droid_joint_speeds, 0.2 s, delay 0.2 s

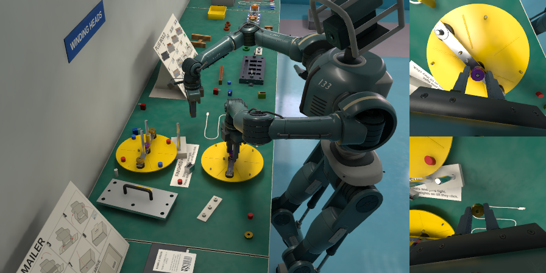R joints 88 54 -99 88 -90 79 -150, 503 -315 123, 0 1 -100, 8 -100 -1, 25. L joints 91 -2 -111 89 -89 69 112, 373 -84 81, 0 0 -100, -36 93 0, 35. Torso joints 425. Base. Camera 627 1189 1135, -9 -79 -60, -99 12 0

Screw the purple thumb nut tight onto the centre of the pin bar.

[0.00, 0.00, 0.00, 0.00, 0.00, 0.00, 0.00, 0.99, 0.03, -0.01, -0.04, 0.00, 0.03, -0.04, 0.16, 1.00, 0.001, 0.000, 0.000, 0.00]
